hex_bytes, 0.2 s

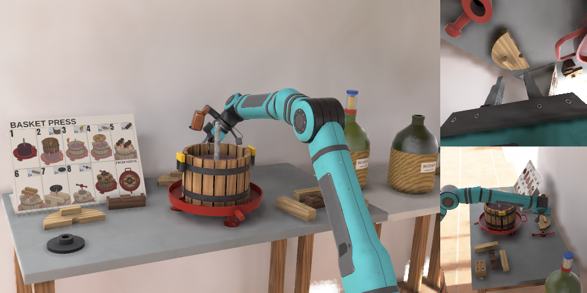R -61 546 1966, -63 77 -6, 9 0 -100, 40. Base. Camera 660, 1 26 97, 100 -4 0

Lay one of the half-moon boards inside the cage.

7F77638B46FE7A66E5A39800800800
